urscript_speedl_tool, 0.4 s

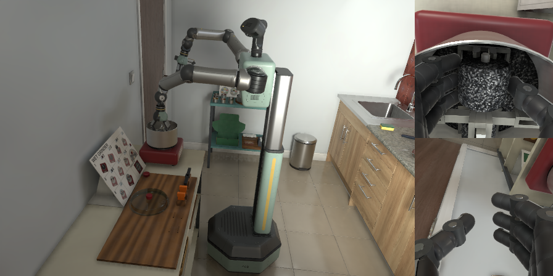R -187 551 2212, -27 96 -8, 24 -1 -97, 19, tips 0 -19 145, 23 17 147, 0 18 147, -23 17 146. L -259 820 1778, -1 99 -11, -100 0 10, 49, tips 0 33 144, 23 -33 146, 0 -33 147, -23 -32 146. Base. Camera 1016, 2 43 90, 100 -5 0

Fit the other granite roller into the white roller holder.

speedl(in_tool([0.000, 0.000, 0.000, 0.00, 0.00, 0.00]), a=5) # right
rq_move(216) # right
set_thumb([0.000, 0.000, 0.000]) # right
set_index([0.000, 0.000, 0.000]) # right
set_middle([0.000, 0.000, 0.000]) # right
set_ring([0.000, 0.000, 0.000]) # right
speedl(in_tool([-0.007, -0.001, 0.061, 0.00, 0.00, 0.00]), a=5) # left
rq_move(186) # left
set_thumb([0.000, 0.000, 0.000]) # left
set_index([0.000, 0.000, 0.000]) # left
set_middle([0.000, 0.000, 0.000]) # left
set_ring([0.000, 0.000, 0.000]) # left
set_base([0.000, 0.000, 0.000])
